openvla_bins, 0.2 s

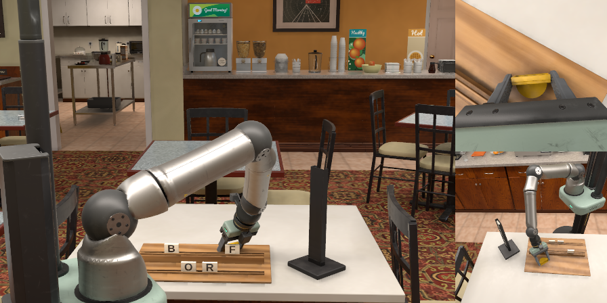R 9 304 1858, -31 70 64, 84 -12 53, 65. Base. Camera 729, -1 -98 -22

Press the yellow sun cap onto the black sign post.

128 128 128 128 128 128 115 128 128 128
